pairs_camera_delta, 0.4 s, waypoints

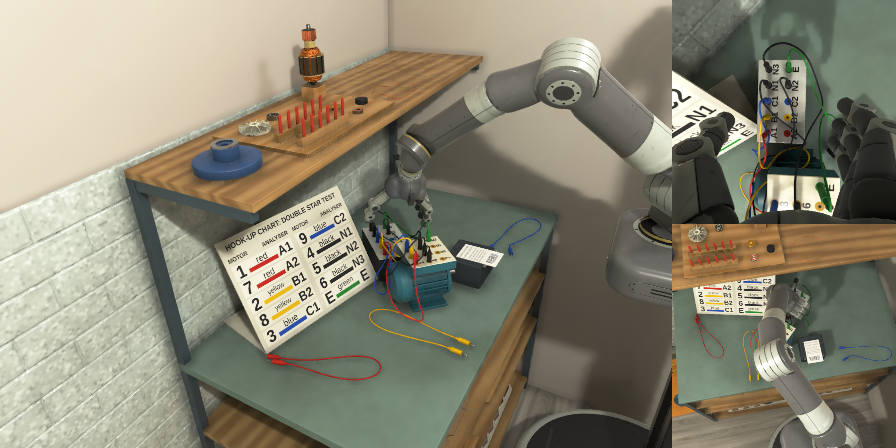R 173 -26 1485, -10 61 79, 98 -8 19, 136, tips 0 -80 176, 30 79 178, 0 78 178, -30 79 178. Base. Camera 910, -6 -87 -49

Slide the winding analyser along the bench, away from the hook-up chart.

position x=-18 y=+83 z=+104 rotation rx=-0.4 ry=-0.3 rz=+0.1 thumb thumb_x=+0 thumb_y=+0 thumb_z=+0 index index_x=+0 index_y=+0 index_z=+0 middle middle_x=+0 middle_y=+0 middle_z=+0 ring ring_x=+0 ring_y=+0 ring_z=+0 | base forward=+0 left=+0 turn_left=+0.0
